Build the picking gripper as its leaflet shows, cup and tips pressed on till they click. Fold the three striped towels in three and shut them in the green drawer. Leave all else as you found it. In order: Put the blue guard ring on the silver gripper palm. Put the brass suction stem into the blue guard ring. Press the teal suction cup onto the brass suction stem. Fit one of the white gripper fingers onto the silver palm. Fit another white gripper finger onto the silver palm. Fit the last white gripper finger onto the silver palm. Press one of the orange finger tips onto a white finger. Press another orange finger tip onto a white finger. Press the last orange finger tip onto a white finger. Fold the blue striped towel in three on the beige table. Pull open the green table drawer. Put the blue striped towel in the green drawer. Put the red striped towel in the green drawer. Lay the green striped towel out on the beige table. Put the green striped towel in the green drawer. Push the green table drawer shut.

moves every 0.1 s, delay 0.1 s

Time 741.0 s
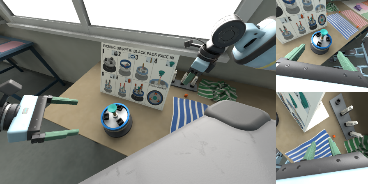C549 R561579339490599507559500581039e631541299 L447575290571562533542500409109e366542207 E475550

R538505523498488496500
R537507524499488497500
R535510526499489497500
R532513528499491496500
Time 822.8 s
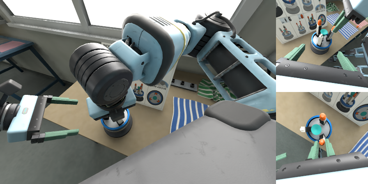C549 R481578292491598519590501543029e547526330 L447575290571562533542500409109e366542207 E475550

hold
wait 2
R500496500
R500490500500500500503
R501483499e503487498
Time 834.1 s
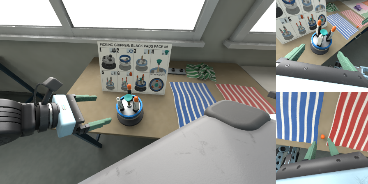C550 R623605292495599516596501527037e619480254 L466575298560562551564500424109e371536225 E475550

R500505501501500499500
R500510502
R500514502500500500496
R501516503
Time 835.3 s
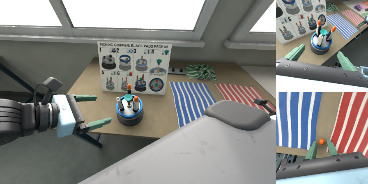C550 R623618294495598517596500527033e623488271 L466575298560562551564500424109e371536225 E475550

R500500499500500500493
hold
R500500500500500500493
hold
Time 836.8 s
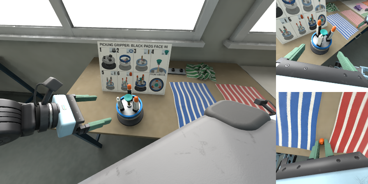C550 R623618293496598517596500527017e623488271 L466575298560562551564500424109e371537225 E475550

R499490501
R499483501
R499478502
R498481503
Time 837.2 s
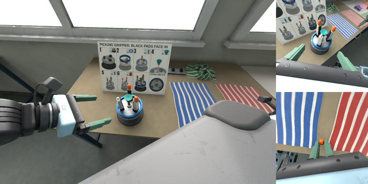C550 R623612294496598517596500527017e621484266 L466575298560562551564500424109e371536225 E475550

R497486505
R497488506
R495488505500500501500
R494488504500500502500e508505467
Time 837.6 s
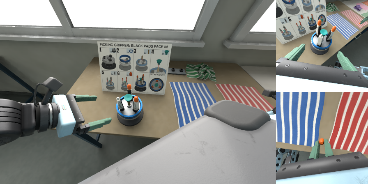C550 R621606296495598517596500527017e618480258 L466575298560562551564500424109e371536225 E475550

R496489505500500501500e521520447
R500490505e527534442
R501491506500501498500e524539450
R499491507e515529470
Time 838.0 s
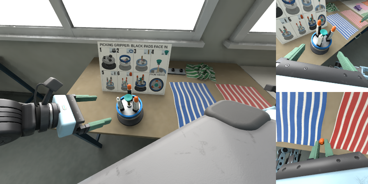C549 R620601298494598517596501527017e626488239 L466576298560561551564500423109e371537225 E475550

R497490507e506515486
R496490506e503507493
R497492505e502504496
R498495503
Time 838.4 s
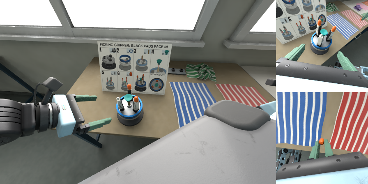C550 R619597301496598517596499527017e630497230 L466575298560562551564500424109e371537225 E475550

hold
R500500500
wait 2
R499501501
R497502502
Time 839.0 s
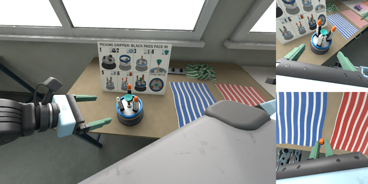C550 R618596301496598517596499527017e630497230 L466576298560562551564500424109e371537225 E475550

R494503503e504504503
R491504505e506507505
R488505507e508508508
R485506508e509509511
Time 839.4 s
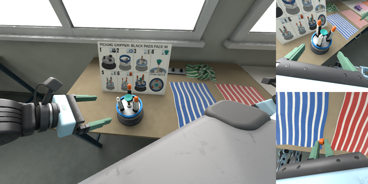C549 R616597303496598517596499527017e632499232 L466576298560562551564500424109e371537225 E475550

R480507510e511513515
R476507512500499500500e513517518
R473506514e514520521
R471504515500498501500e514523524
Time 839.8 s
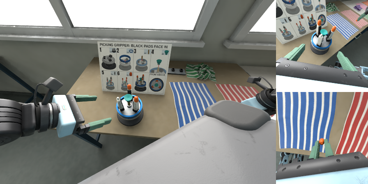C550 R607600307496598517596499528017e636505238 L466576298560562551564500424109e371537225 E475550

R469503515500497501500e513526526
R468501515500497500500e512529529
R468499515500497500500e510531531
R468496516500497500500e507532535
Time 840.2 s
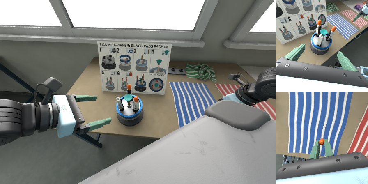C550 R594601313495599516595500531017e642516250 L466576298560562551564500424109e371537225 E475550

R467495515500497500500e504531537
R465492514500496501500e500531539
R463490511500496501500e495527541
R463487510500496500500e491525544
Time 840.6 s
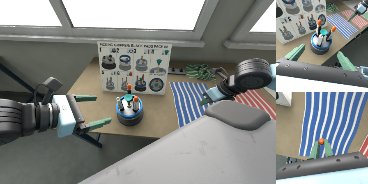C550 R579599320494598516593500536017e644530266 L466576298560562551564500424109e371537225 E475550

R464485509500495500500e487522544
R465482509500495500500e485516543
R465481508500495500500e480514543
R465478507500495500500e477510543
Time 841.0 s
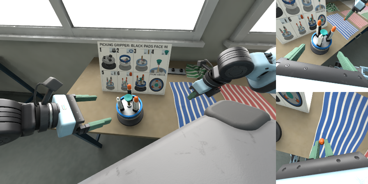C550 R563592323493599516590500543017e639539285 L466576298560562551564500424109e371537225 E475550

R466476504500495501500e475504540
R467475503500496501500e475497536
R469474501500496500500e472494534
R472473500500496500500e472493530
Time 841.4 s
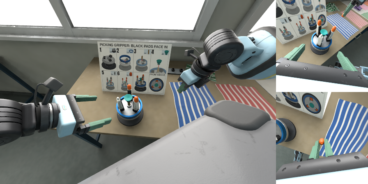C550 R548582326491598515587500549017e628541303 L466576298560562551564500424109e371537225 E475550

R474474498500497500500e473490526
R476474497500498500500e476487522
R479476496500498500500e478488518
R481478496500498501500
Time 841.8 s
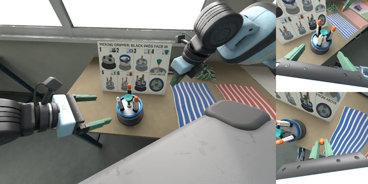C550 R537570325491598515585499553017e616537314 L466575298560562551564500424109e371536225 E475550

R484481496
R488484495500499500500
R491487496
R493490497499499500500
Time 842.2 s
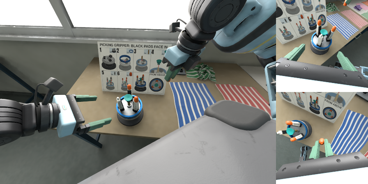C550 R530561323491598515584500555017e608533320 L466576298560562551564500424109e371537225 E475550

R496495499
hold
R500500500
hold
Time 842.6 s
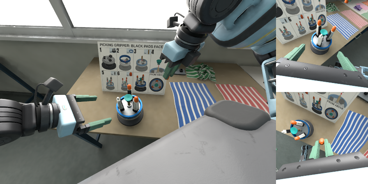C550 R528559322490599514583500556017e605531322 L466576298560562551564500424109e371537225 E475550

hold
R495500499
R489501497501499500500
R481501495501498499500
R474501494500498499500
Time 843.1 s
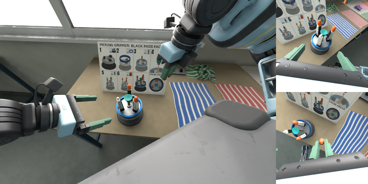C550 R524559321491598515583500556017e602531323 L466576298560562551564500424109e371537225 E475550

R466502493500497500500
R461503491500497500500e461488512
R458503490501497499500e459480509
R457501490501496499500e458484508
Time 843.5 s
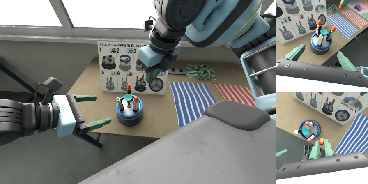C550 R509560317491599514580498560017e588528328 L466576298560562551564500424109e371536225 E475550

R458502490500496500500
R458504491500497500500
R461509491501497500500
R465513492501497500500
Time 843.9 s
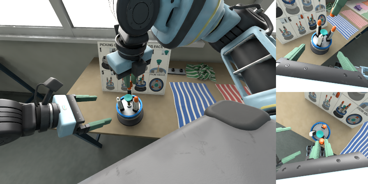C550 R490561313492599515577497564017e568523331 L466576298560562551564500424109e371537225 E475550

R473517494
R480519496
R487516497
R492511498
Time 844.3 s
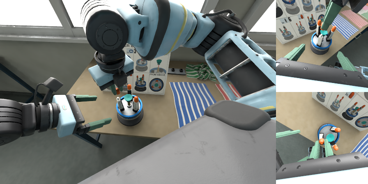C550 R479569310492599515576496565017e555526332 L466576298560562551564500424109e371537225 E475550

R496505499
hold
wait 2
R501501500
R501503500
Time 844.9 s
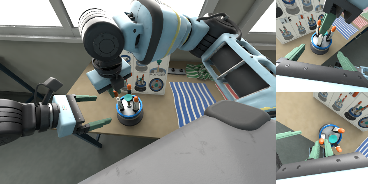C550 R478571310492599515576497565017e553527332 L466576298560562551564500424109e371537225 E475550

R501506500
R502508500e502499501
R502507500e502500500
R501504500
